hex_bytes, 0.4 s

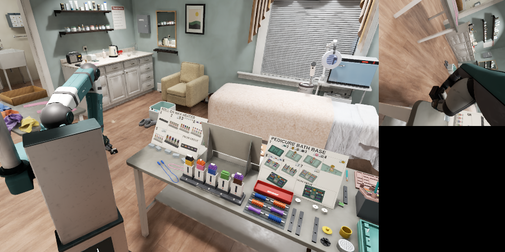R -492 835 1221, 43 87 24, -50 1 87, 8, tips 15 31 124, 15 64 125, 7 45 63. Base. Camera 958, 1 46 89, 100 -1 0

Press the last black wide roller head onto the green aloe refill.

800800800800800800FF980080080080080080080080080042B8764D4
